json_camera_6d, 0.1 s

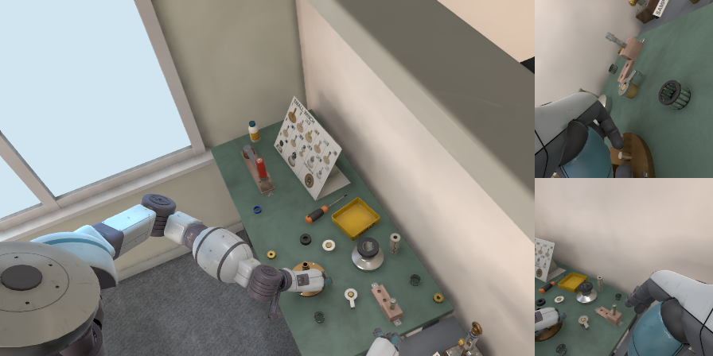R 215 411 1088, -16 30 94, 77 -56 31, 119, tips 21 -14 152, 30 130 154, 6 130 155. L 147 344 1548, 18 20 96, -97 21 14, 13, tips 24 -34 133, 26 -80 135, 9 -54 93. Camera 1438, -15 -63 -77
{"right": {"position": [0.215, 0.411, 1.088], "rotation": [-0.615, -0.777, 0.137, 0.771, -0.557, 0.308], "gripper": 0.119, "thumb": [0.021, -0.014, 0.152], "index": [0.030, 0.130, 0.154], "middle": [0.006, 0.130, 0.155]}, "left": {"position": [0.147, 0.344, 1.548], "rotation": [0.172, 0.958, -0.229, -0.969, 0.206, 0.137], "gripper": 0.013, "thumb": [0.024, -0.034, 0.133], "index": [0.026, -0.080, 0.135], "middle": [0.009, -0.054, 0.093]}}

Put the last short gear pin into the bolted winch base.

{"right": {"position": [0.215, 0.411, 1.088], "rotation": [-0.615, -0.776, 0.137, 0.771, -0.557, 0.308], "gripper": 0.119, "thumb": [0.021, -0.014, 0.152], "index": [0.030, 0.130, 0.154], "middle": [0.006, 0.130, 0.155]}, "left": {"position": [0.147, 0.341, 1.544], "rotation": [0.172, 0.958, -0.229, -0.969, 0.207, 0.137], "gripper": 0.014, "thumb": [0.024, -0.031, 0.134], "index": [0.026, -0.083, 0.135], "middle": [0.009, -0.054, 0.092]}}
